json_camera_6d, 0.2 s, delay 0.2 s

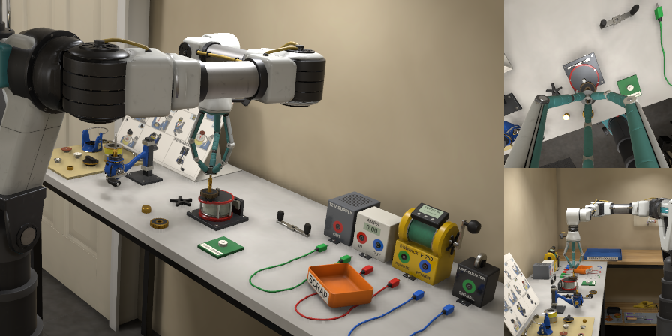R -101 -2 1684, -9 94 34, -13 32 -94, 14, tips 0 -13 199, 11 6 199, -12 7 199. Base. Camera 715, 9 -94 -33
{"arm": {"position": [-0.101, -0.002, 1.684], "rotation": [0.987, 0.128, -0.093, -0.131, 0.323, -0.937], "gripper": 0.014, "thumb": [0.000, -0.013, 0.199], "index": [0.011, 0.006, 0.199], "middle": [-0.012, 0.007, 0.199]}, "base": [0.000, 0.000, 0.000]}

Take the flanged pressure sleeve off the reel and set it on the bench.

{"arm": {"position": [-0.099, -0.005, 1.683], "rotation": [0.987, 0.129, -0.093, -0.131, 0.321, -0.938], "gripper": 0.001, "thumb": [0.000, -0.006, 0.196], "index": [0.001, 0.001, 0.195], "middle": [-0.003, 0.001, 0.195]}, "base": [0.000, 0.000, 0.000]}
